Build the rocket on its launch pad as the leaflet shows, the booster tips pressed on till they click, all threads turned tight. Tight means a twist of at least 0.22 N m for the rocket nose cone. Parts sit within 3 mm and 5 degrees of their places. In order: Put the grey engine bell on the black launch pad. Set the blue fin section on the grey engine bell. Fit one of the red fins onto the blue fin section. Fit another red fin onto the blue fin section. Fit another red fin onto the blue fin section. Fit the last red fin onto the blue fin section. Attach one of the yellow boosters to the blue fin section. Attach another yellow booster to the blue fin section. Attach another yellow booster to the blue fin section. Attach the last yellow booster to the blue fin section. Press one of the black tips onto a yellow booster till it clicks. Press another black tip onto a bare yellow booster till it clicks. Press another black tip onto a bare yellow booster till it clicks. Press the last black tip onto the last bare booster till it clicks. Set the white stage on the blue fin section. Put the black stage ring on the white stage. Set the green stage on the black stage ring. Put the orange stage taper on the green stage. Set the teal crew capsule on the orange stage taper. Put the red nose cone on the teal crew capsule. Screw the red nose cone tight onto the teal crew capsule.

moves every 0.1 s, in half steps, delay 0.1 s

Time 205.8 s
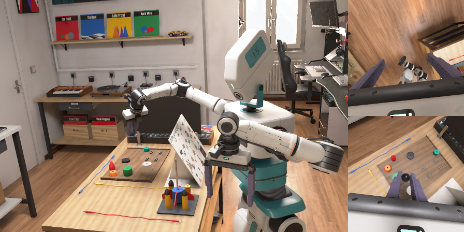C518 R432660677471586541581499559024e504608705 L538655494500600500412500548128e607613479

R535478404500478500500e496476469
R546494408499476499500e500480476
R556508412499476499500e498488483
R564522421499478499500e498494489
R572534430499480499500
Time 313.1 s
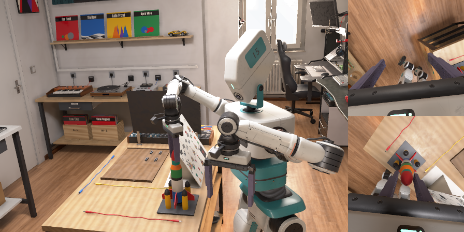C518 R492664596501600500453500589045e500596671 L538655494500600500412500548128e607614479

R500500500499398499500e489518502
R500500500499398499500
R500500500500398500500
R500502500500398500500
R500500500499398499500
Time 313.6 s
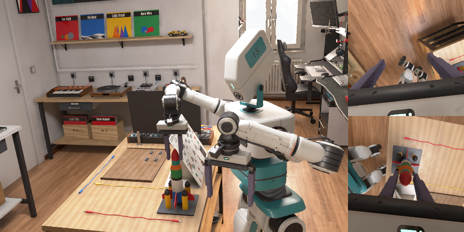C518 R492663596501600501401500512045e497602670 L538655494500600500412500548128e607613479

R500500500499398499500
R500500500500400500500e493516498
R500500500500398500500
R500500500500398500500
R500500500499398499500
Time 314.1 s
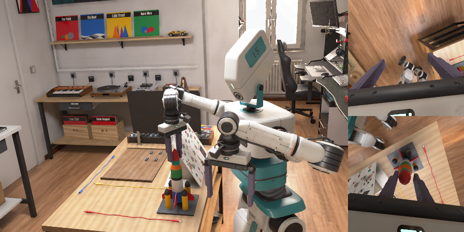C518 R492663596500600501434501425045e494608670 L538655494500600500412500548128e607613479

R500500500500404500500
R500500500500442500500e499504499
R501502499500480500500
R500500500
R500500500500500500483
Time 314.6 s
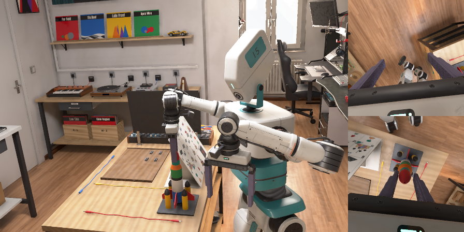C518 R492664596500600500493500400045e493611670 L538655494500600500412500548128e607613479

hold
R500500500
hold
hold
hold
